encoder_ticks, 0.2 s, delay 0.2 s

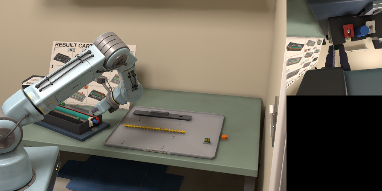R joints -24 59 35 94 11 65 35, 299 464 855, -76 34 -55, -41 -91 0, 11. Torso joints 491. Base. Camera 447 -1078 1529, 3 93 -37, 100 -4 -2
1780,2723,2452,3120,2170,2788,2441,11,491,0,0,2048

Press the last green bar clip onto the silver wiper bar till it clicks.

1776,2734,2446,3117,2171,2776,2438,0,491,0,0,2048
